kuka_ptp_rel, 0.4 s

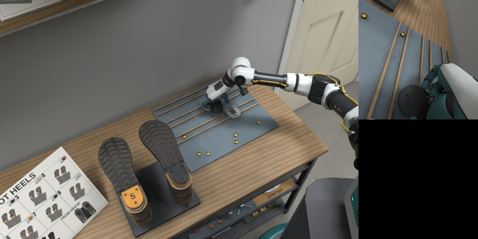R joints 11 63 84 78 -60 -27, 468 -546 824, 0 0 -100, 95 32 0, 32, tips 15 14 110, 16 78 110, 6 45 63, -10 43 56, -22 42 51. Torso joints 291. Base. Camera 454 348 1956, 12 -58 -81, -99 -10 -7

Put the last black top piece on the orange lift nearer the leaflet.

PTP_REL {A1 0.21, A2 -0.24, A3 0.08, A4 -0.41, A5 -0.25, A6 0.18}
GRIP(17.4)
SET_base({forward -0.4, left -0.2, turn_left 0.00})
